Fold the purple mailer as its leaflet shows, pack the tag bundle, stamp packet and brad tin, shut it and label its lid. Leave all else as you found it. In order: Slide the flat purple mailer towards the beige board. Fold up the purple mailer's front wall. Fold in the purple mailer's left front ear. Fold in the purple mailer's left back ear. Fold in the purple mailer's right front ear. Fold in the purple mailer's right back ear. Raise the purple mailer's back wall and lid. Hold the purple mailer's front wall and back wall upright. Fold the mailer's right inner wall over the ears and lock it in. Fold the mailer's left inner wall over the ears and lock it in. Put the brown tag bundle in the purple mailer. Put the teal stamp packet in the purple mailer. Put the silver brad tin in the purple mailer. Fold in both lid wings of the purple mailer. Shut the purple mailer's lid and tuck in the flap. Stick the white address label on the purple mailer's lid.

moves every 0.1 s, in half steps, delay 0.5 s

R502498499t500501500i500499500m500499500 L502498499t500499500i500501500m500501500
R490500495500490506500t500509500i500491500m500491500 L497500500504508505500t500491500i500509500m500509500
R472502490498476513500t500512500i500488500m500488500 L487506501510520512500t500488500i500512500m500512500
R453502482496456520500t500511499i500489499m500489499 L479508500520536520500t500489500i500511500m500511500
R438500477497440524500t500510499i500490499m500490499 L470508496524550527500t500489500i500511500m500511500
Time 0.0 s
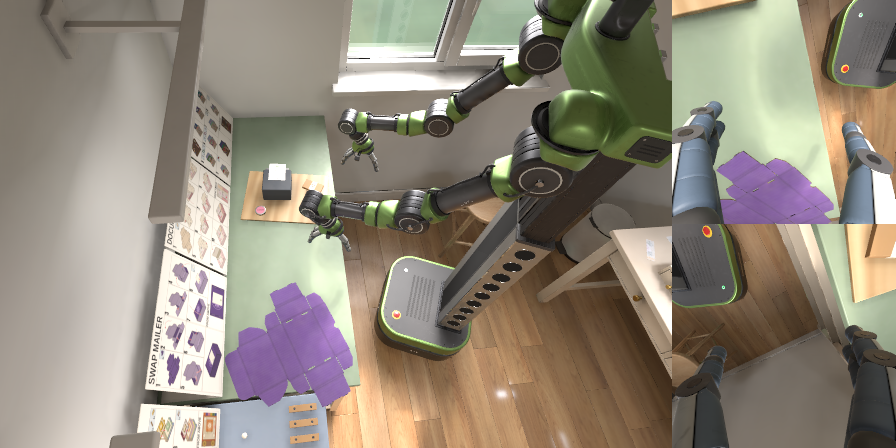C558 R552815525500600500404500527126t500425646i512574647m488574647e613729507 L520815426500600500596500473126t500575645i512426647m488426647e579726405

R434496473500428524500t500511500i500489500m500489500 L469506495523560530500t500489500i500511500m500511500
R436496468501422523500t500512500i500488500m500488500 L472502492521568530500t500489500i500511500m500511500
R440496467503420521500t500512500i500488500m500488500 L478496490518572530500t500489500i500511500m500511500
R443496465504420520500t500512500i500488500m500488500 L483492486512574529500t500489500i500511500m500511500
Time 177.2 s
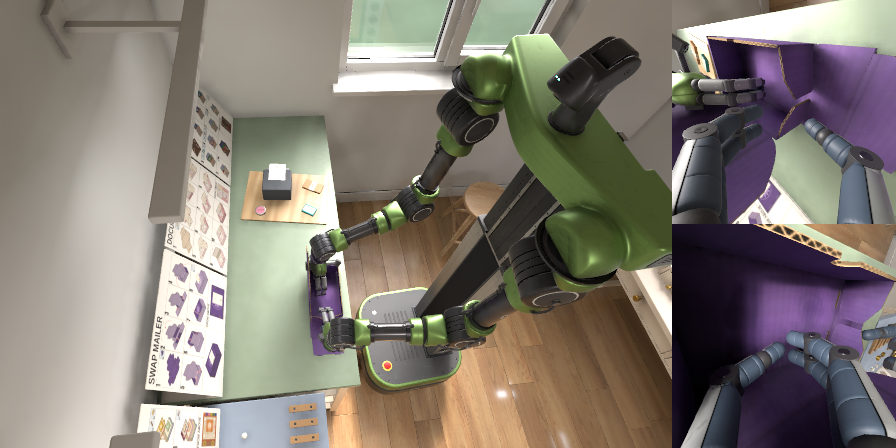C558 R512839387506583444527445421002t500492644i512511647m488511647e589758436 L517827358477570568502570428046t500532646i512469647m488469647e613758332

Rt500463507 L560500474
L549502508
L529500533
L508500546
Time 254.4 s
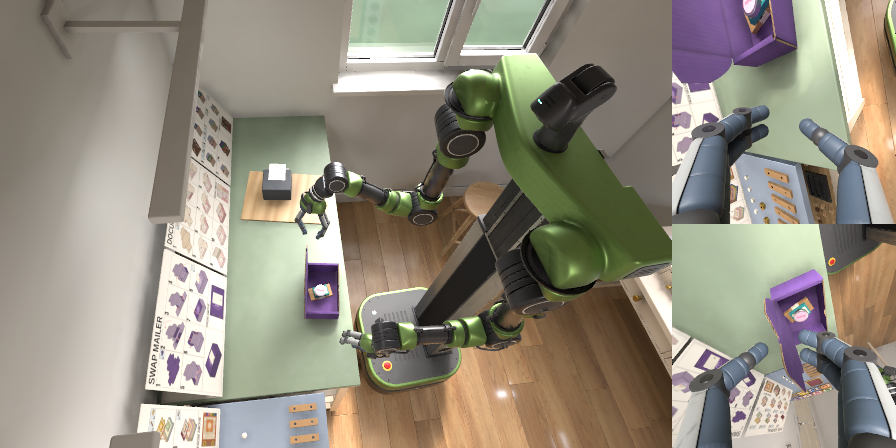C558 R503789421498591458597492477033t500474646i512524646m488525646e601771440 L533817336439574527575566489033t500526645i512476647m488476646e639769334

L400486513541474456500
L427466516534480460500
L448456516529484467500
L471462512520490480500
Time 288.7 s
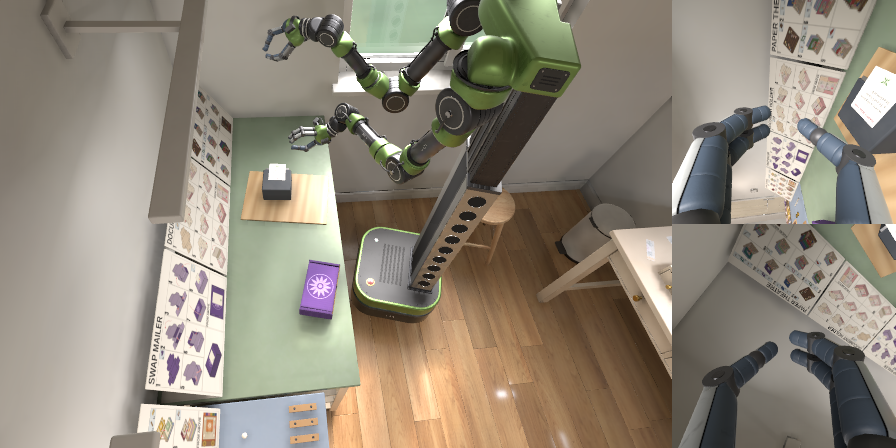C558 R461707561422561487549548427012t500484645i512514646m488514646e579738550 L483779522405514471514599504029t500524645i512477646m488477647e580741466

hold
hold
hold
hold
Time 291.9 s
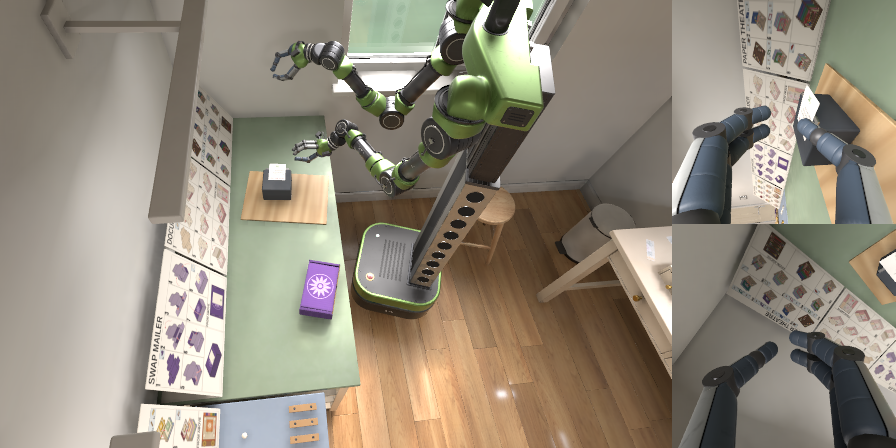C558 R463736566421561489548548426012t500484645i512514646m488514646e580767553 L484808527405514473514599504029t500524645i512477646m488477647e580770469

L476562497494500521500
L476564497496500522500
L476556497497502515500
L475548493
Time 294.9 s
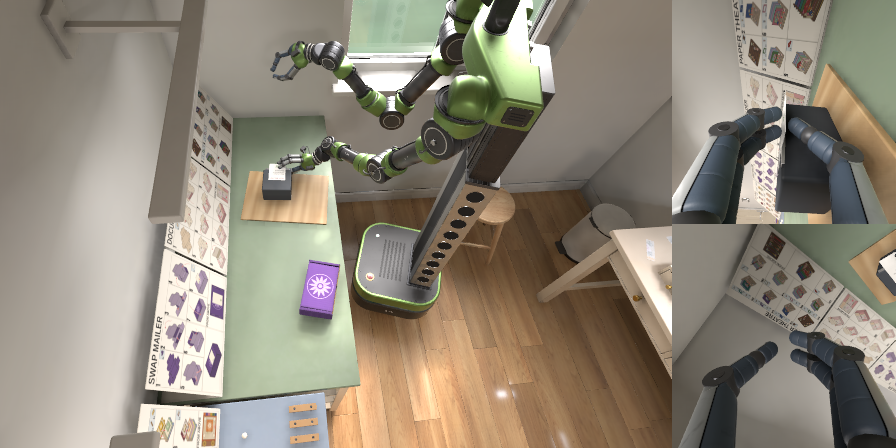C558 R463736566421561489548548426012t500484645i512514646m488514646e580767553 L467823523404500473500600500004t500512645i512491647m488492647e567763479

L500486516t500490494i500510495m500511496
L501478520t500485492i500512494m500512495
L501468523
L502454517
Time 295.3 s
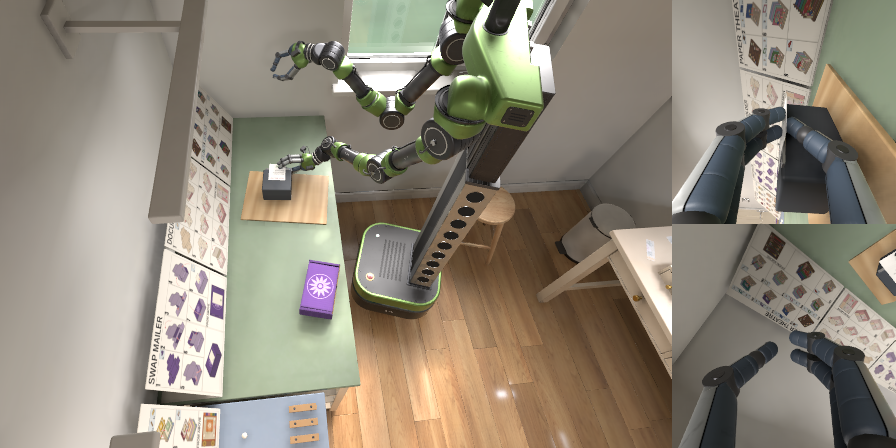C558 R463736566421561489548548426012t500484645i512514646m488514646e580768553 L467823523404500473500600500000t500508646i512494647m488492646e567763479

L502438511
L501438504
L503456500
hold
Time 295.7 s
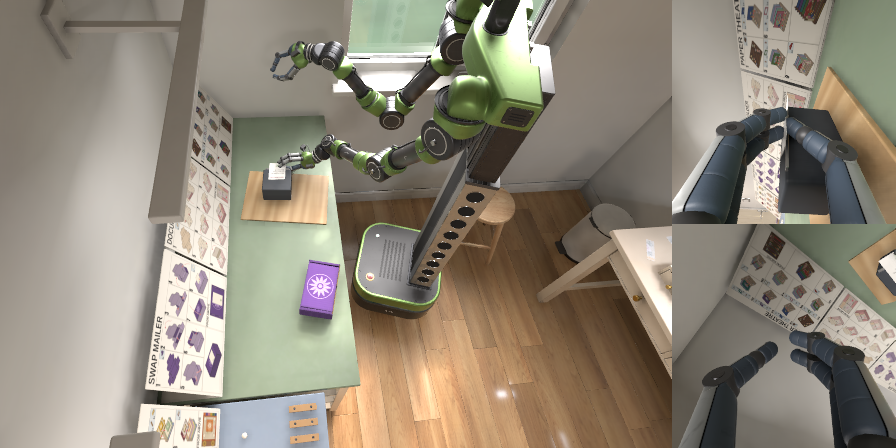C558 R463736566421561489548548426012t500484645i512514646m488514646e580767553 L467821526404500473500600500000t500507644i512495646m488495646e567762480

hold
hold
hold
hold
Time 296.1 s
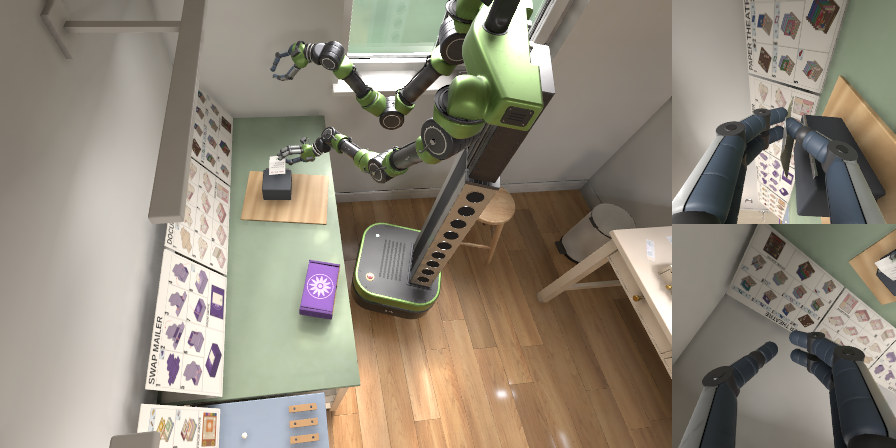C558 R463736566421561489548548426012t500484645i512514646m488514646e580768553 L467812528404500473500600500000t500507644i512495646m488495646e569764478

hold
R503488497e497490500 L502488499e497490503
R502472499e497474500 L502472499e497474503
R502452499e496456501 L502452499e498458501
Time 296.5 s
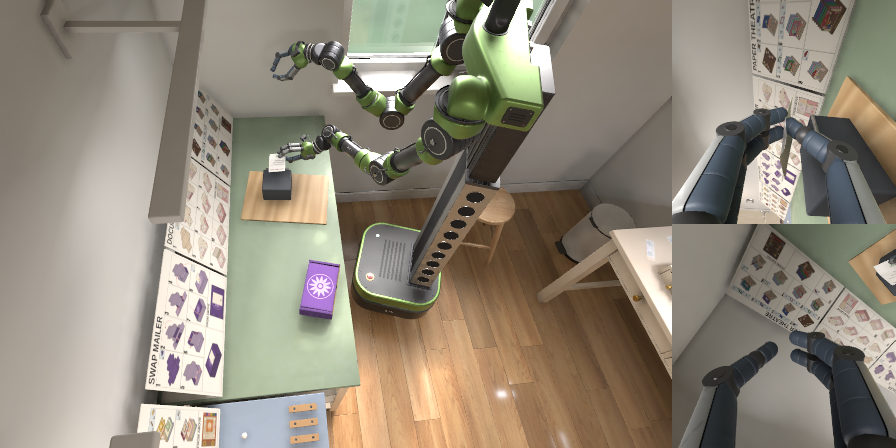C558 R463736566421561489548548426012t500484645i512514646m488514646e580768553 L467810528404500473500600500000t500507644i512495646m488495646e570764478

R502438499e493444501 L502438499e499448498
R503432497e490442501 L502434496e499446498
R503438497e494444500 L502438496e498446501
R502444496e497446500 L502444496e498446501
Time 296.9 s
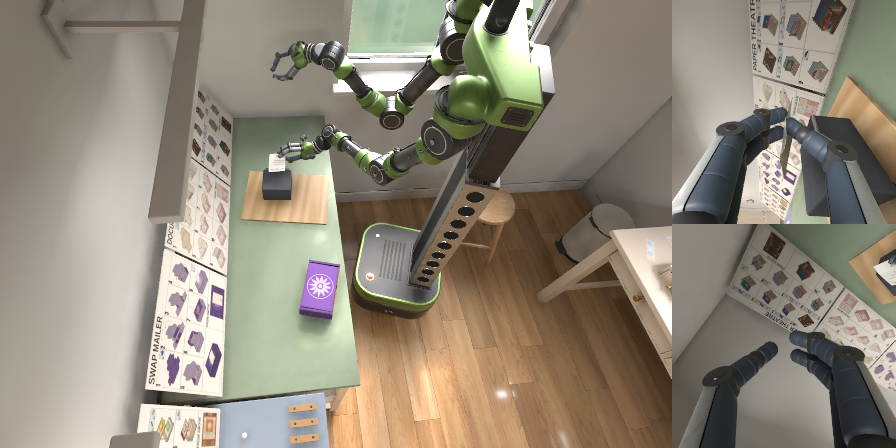C558 R463736566421561489548548426012t500484645i512514646m488514646e580766553 L467810528404500473500600500000t500507644i512495646m488495646e570763478

R502454496e503448500 L502452499e495444504
R502468499e507458499 L502468499e494450508
hold
hold
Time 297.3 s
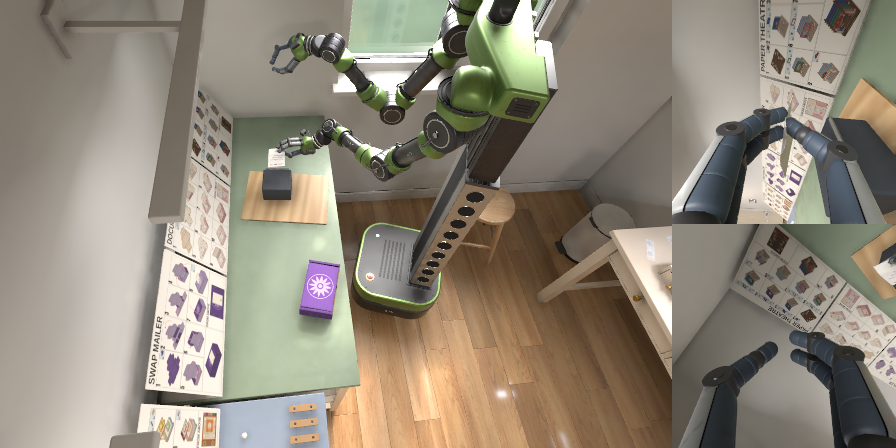C558 R463726566421561489548548426012t500484645i512514646m488514646e579757553 L467800528404500473500600500000t500507644i512495646m488495646e570755477

R503498497
hold
hold
B500501500
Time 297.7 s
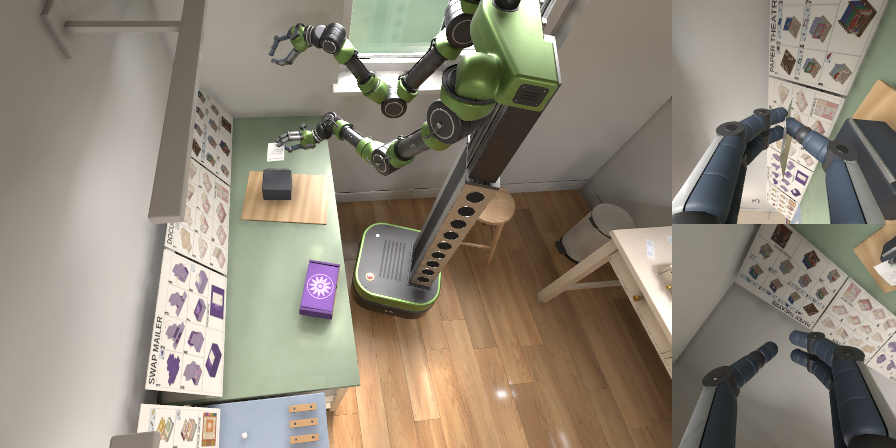C558 R463719566421561489548548426012t500484645i512514646m488514646e580750553 L467793528404500473500600500000t500507644i512495646m488495646e570747478

B499506502
B498515504
B496525506
B495534509
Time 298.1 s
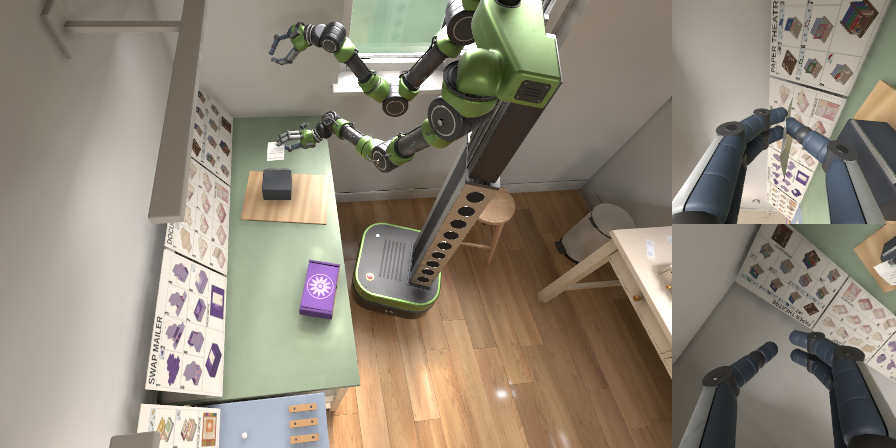C558 R463719566421561489548548426012t500484645i512514646m488514646e580750553 L467793528404500473500600500000t500507644i512495646m488495646e570747478

B493543511
B492551513
B491557515
B490562516
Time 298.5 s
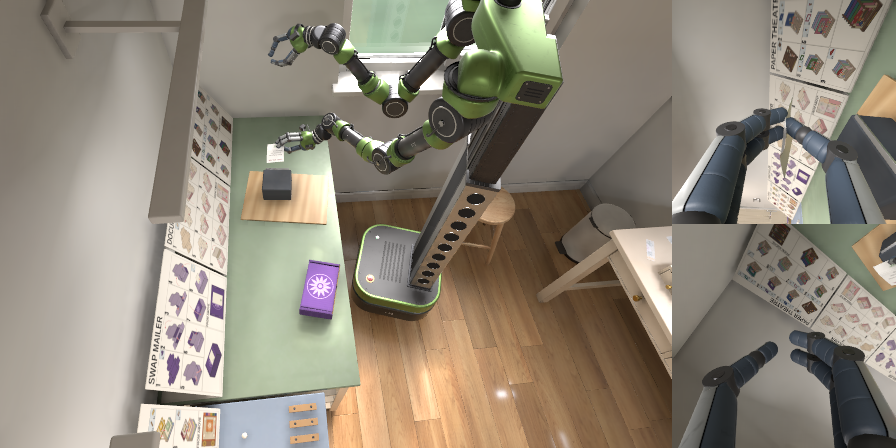C558 R462719560421561487548547426012t500484645i512514646m488514646e579750547 L466793522404500472500600500000t500507644i512495646m488495646e570747471

B489566517
B488569518
B488570519
B488571518
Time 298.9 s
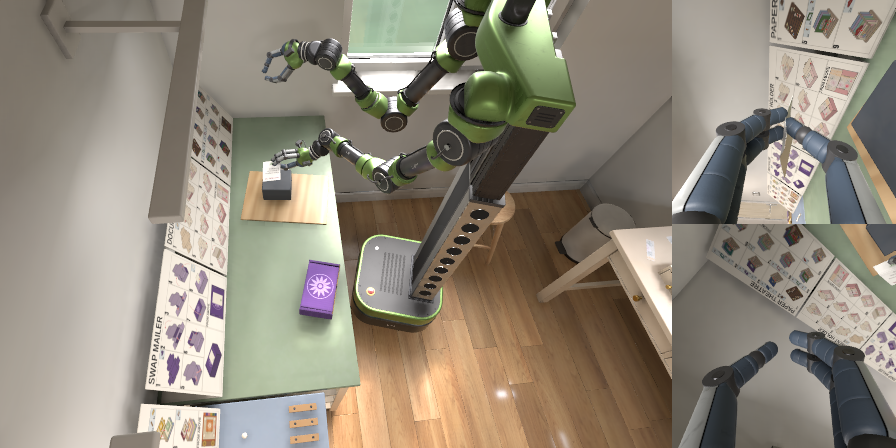C558 R459719532422561485551548429012t500484645i512514646m488514646e576750524 L464793494405500468500600500000t500507644i512495646m488495646e570747448

B489569518
B489566517
B490562517
B491557515
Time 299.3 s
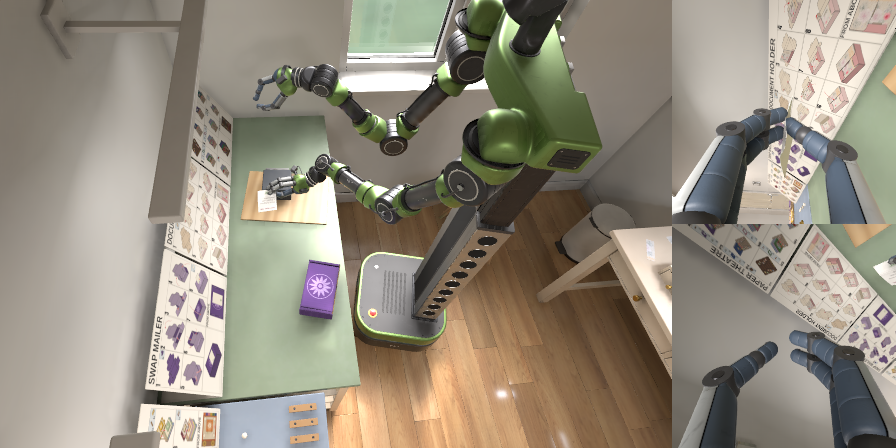C558 R456719494423561481555548431012t500484645i512514646m488514646e574750493 L463793457407500463500600500000t500507644i512495646m488495646e571747417

B492550513
B493543511
B495534509
B496525506
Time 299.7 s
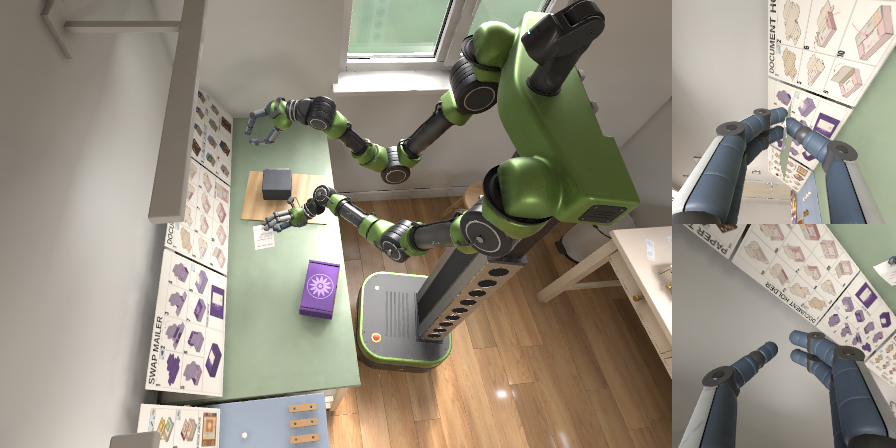C558 R455719461424561478558548434012t500484645i512514646m488514646e573750469 L464793424409500459500600501000t500507644i512495646m488495646e573747393

B497515504
hold
hold
hold
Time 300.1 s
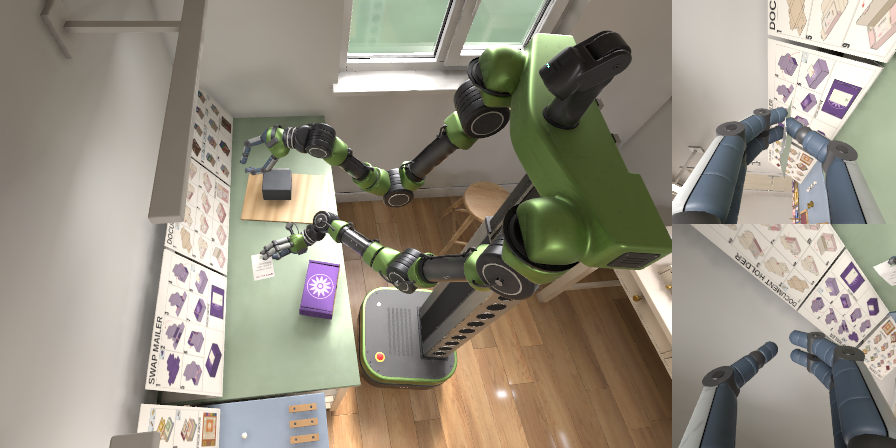C558 R456718431425561475560548436012t500484645i512514646m488514646e573750441 L466793395410500456500600501000t500507644i512495646m488495646e576747365

hold
hold
hold
R502510475475500495500 L518496493503516497500
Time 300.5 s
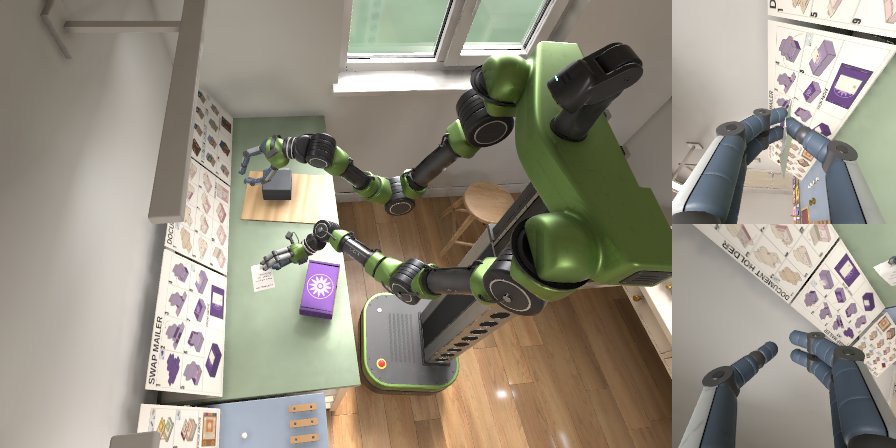C558 R456719427425561474561548437012t500484645i512514646m488514646e573750437 L467793390411500455500600500000t500507644i512495646m488495646e577747361

R499526459448500492500 L532494494506532495500
R500538445420500487500 L546494492509546492500
R502540438405504482500 L553490491511552491500
R501538441398508477500 L553490491511552491500
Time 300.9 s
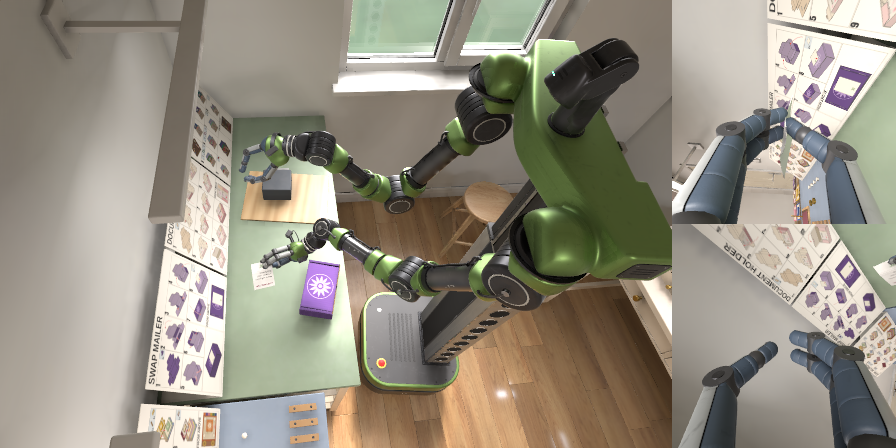C558 R456719428425561474561548436012t500484645i512514646m488514646e574750437 L467793391411500455500600500000t500507644i512495646m488495646e577747361

R499534448394512473500 L550490491510552494500
R499530459396516471500 L546494492510550494500
R498528470396518468500 L543496492509546495500
R497528481398522464500 L542496493508544493500
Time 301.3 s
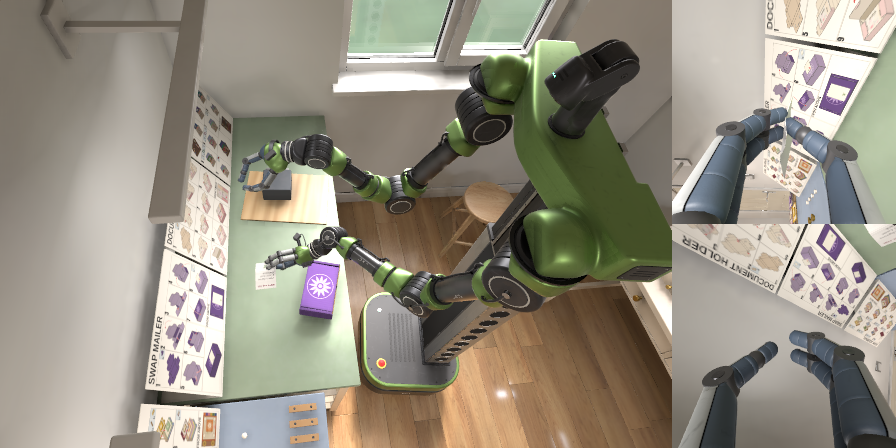C558 R455724420428551453562517424012t500484645i512514646m488514646e575751438 L472792391403506475505600504000t500507644i512495646m488495646e590754348

R496530490398526462500 L540498494508542493500
R497532500402530458500 L539500493508542493500
R497538505405532455500 L537500494509540495500
R496544514408534452500 L536502493509538495500
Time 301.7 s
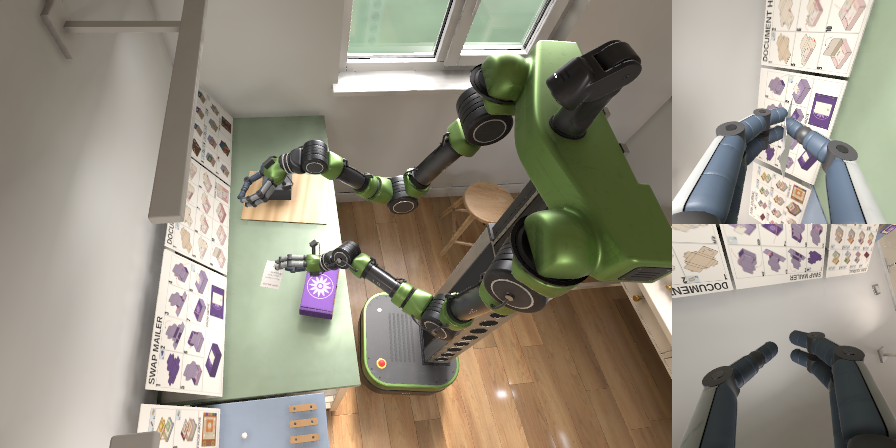C558 R455729411429527434554461426012t500484645i512515646m488514646e578752439 L480792390401512504512599508000t500507644i512495646m488495646e603758336

R497550518409536450500 L534504494509538495500
R500558524412538447500 L534506494508538493500
R504564526413540443500 L536506495508540493500
R509572526416540440500 L539508496508542493500
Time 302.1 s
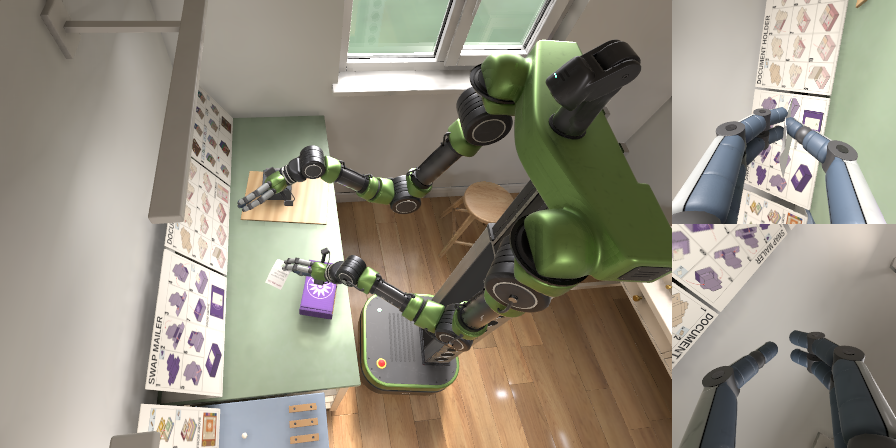C558 R454734410422505437530415456012t500484645i512515646m488514646e581753440 L486792389405515528518598509000t500507644i512495646m488495646e611758330

R514578525419542438500 L540512494509544492500
R522586523422542435500 L541514496509548492500
R528590520424542431500 L544518496511552491500
R539596514427540428500 L549520495512558492500
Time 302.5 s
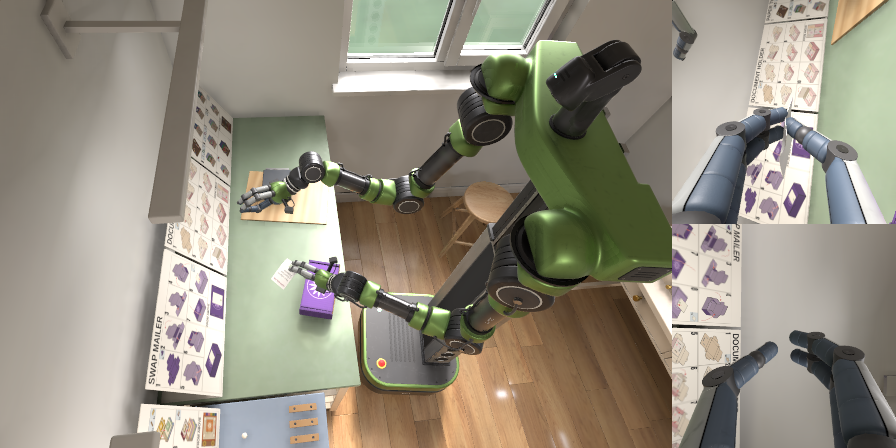C558 R453743414411501454497400503012t500484645i512514646m488514646e583754441 L492793389414517549524597509000t500507644i512495646m488495646e616758328

R545596509430540426500 L550524494513560491500
R555598502433540423500 L550526494513560491500
R565596496433540420500 L549528495512560490500
R576594490436538418500 L547528496511556491500
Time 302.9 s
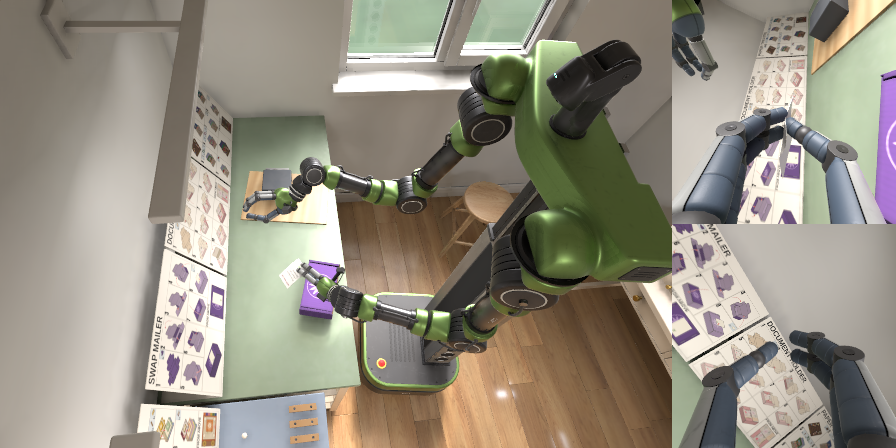C558 R456758419406519473469420551012t500484645i512514646m488514646e587755441 L499795388431518570531595506000t500507644i512495646m488495646e616758329

R583590483439536415500 L544526496509552492500i500510496
R592582475441532414500 L537522497509544492500
R599576470443530409500 L531518497508536493500
R606566466444528408500 L520512499503524495500
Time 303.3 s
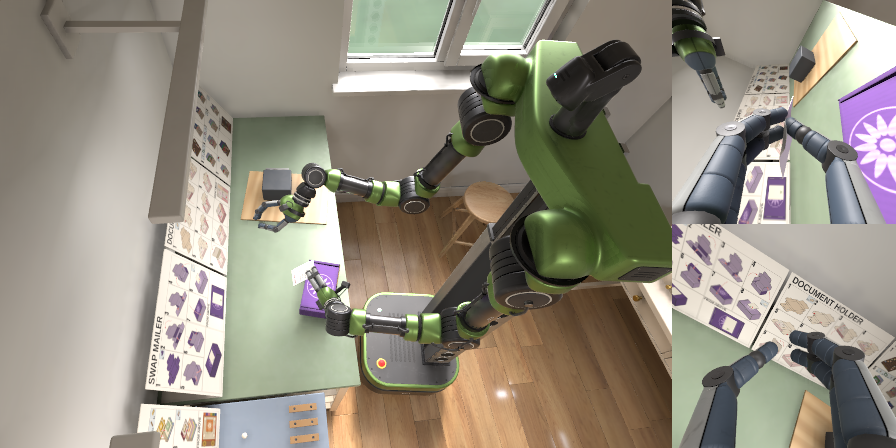C558 R464775420415549481460464584012t500484645i512515646m488514646e589755442 L508800388460514590537593502000t500507644i512495646m488495646e608758331

R608558462448526410500
R603554463455522415500
R592554465460518423500 L503498500
R565560478473512447500
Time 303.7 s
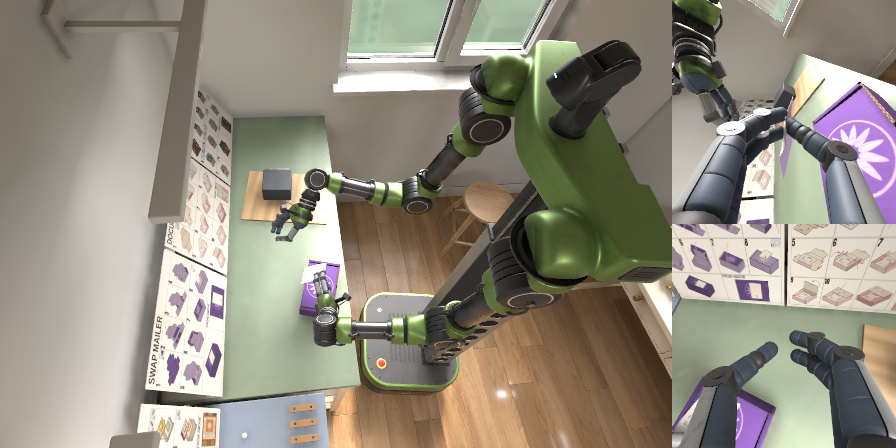C558 R479790416443577472473514595012t500484645i512515646m488514646e592756442 L515804387486510598541591497000t500507644i512495646m488495646e598757331

R536564487484506469500
R515548495
hold
hold
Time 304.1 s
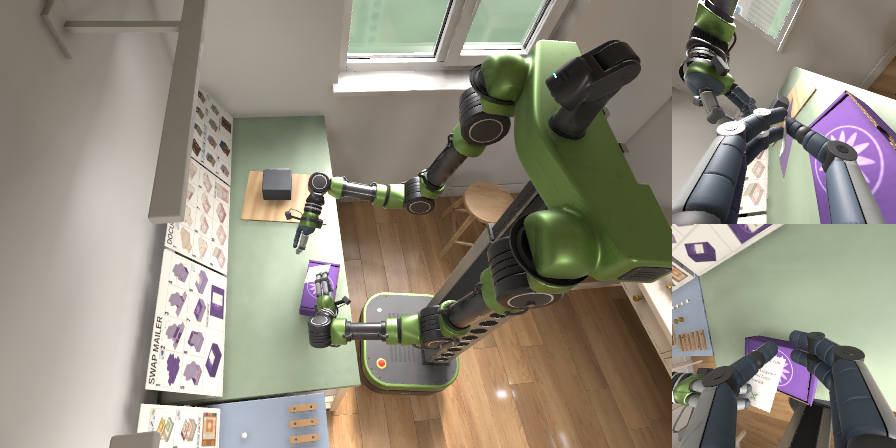C558 R497800409480586454502547588012t500484645i512515646m488514646e594756442 L516805387491510599542590494000t500507644i512495646m488495646e596757331

hold
hold
hold
hold
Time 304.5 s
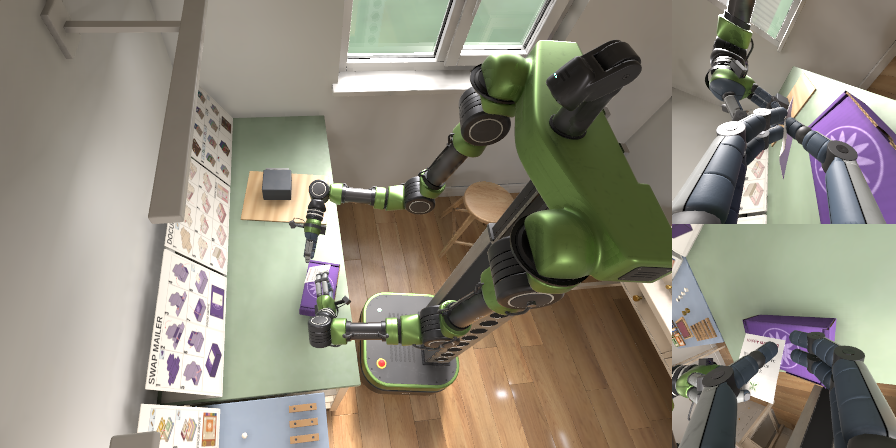C558 R501809407490585448511553584012t500484645i512515646m488514646e594756443 L516805387491510599542590494000t500507644i512495646m488495646e596757331

R500500503 L501500502
hold
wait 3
R502500496 L502518506
R502500493 L504536510
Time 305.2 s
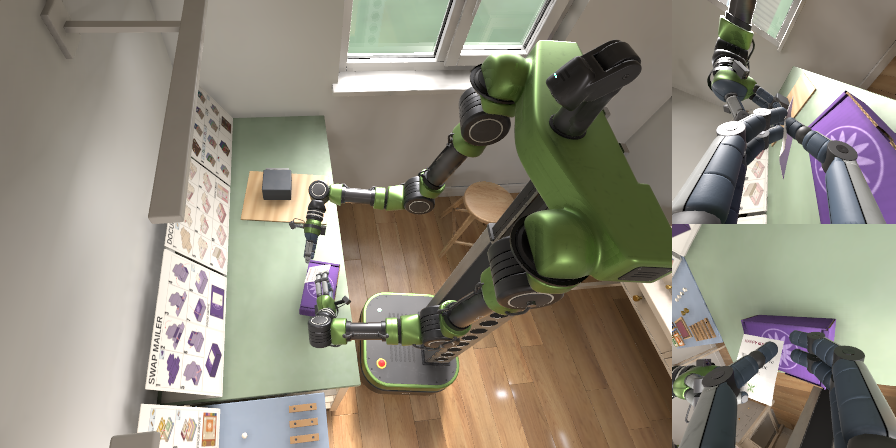C558 R501809408490585448511553584012t500484645i512515646m488514646e594756443 L516805387491510599542590494000t500507644i512495646m488495646e596757331

R503504492 L504550510
R502506493 L501550507
R502508493 L503544503499500498500
R502508493 L503536500500500494500
R502510493 L504526499497500481500
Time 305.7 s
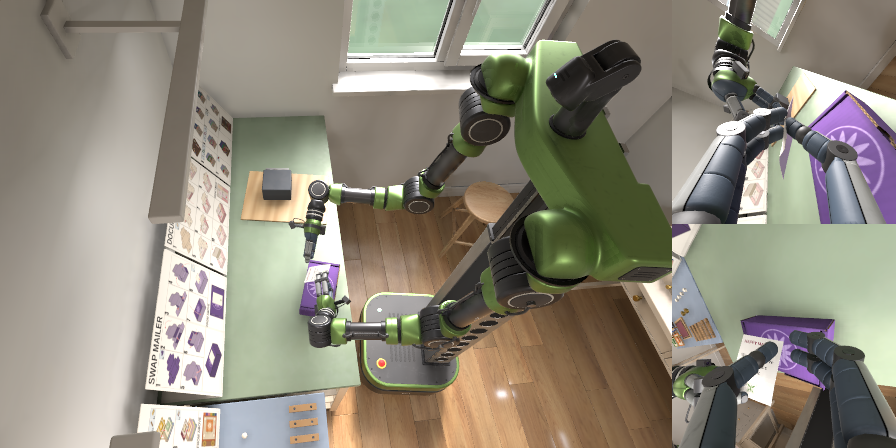C558 R501809408490585448511553584012t500484645i512515646m488514646e593756443 L516806388491510599542590494000t500507644i512495646m488495646e595757331

R501512492 L504518499495500467500
R501514492498502501500 L503512500493500458500
R501514492 L503510500493500453500
R501514492 L503510500493502453500
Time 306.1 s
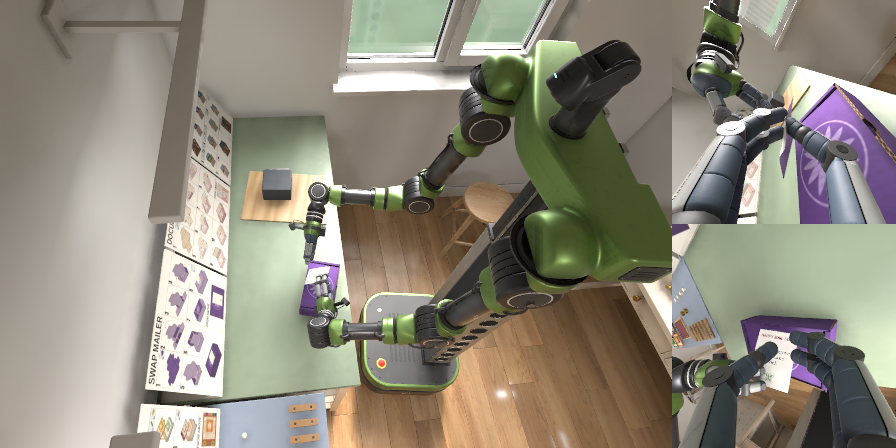C558 R501810406490585448511553584012t500484645i512515646m488514646e593756443 L516814389492510599543590494000t500507644i512495646m488495646e591756331

R501512492500500500500 L504508499493502453500
R501510492 L504508499493502456500
R502510493 L504506499495500457500
R502508493 L504506499496500461500
